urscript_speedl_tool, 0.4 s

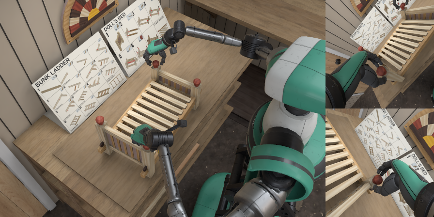R -38 1108 1046, 1 100 1, -100 1 7, 39, tips 15 19 124, 24 73 125, 6 74 125, -10 40 63, -21 40 57. L -61 1042 574, -1 100 -1, 59 0 -81, 40, tips 15 -19 124, 23 -74 126, 6 -74 125, -10 -40 63, -22 -39 57. Base. Camera 1320, 0 82 58, 100 0 0

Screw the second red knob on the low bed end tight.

speedl(in_tool([0.001, -0.004, 0.000, 0.00, -0.01, -1.75]), a=5) # right
rq_move(152) # right
set_thumb([0.000, 0.000, 0.000]) # right
set_index([0.000, 0.000, 0.000]) # right
set_middle([0.000, 0.000, 0.000]) # right
set_ring([0.000, 0.000, 0.000]) # right
set_little([-0.001, -0.001, 0.003]) # right
speedl(in_tool([-0.004, -0.001, -0.001, 0.00, 0.00, -1.91]), a=5) # left
rq_move(150) # left
set_thumb([0.000, 0.000, 0.000]) # left
set_index([0.000, 0.000, 0.000]) # left
set_middle([0.000, 0.000, 0.000]) # left
set_ring([0.000, 0.000, 0.000]) # left
set_little([0.000, 0.000, 0.000]) # left
set_base([0.000, 0.000, 0.000])
